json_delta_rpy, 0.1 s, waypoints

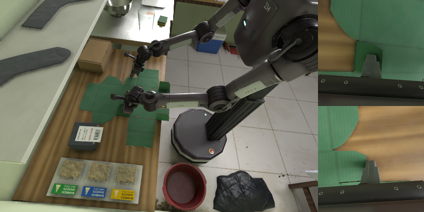R 638 -126 15, 38 -2 -93, -6 -100 0, 0. L 653 144 41, 36 -21 -91, -5 -98 21, 0. Base. Camera 527 607 824, -8 -53 -85, -100 -1 10

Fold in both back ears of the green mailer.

{"right": {"position": {"x": -0.1, "y": 5.6, "z": 16.4}, "rotation": {"roll": 0.1, "pitch": 0.4, "yaw": 0.1}}, "left": {"position": {"x": -0.5, "y": -9.1, "z": -21.2}, "rotation": {"roll": 0.1, "pitch": -0.1, "yaw": 0.0}}, "base": {"forward": -0.1, "left": -0.1, "turn_left": 0.0}}
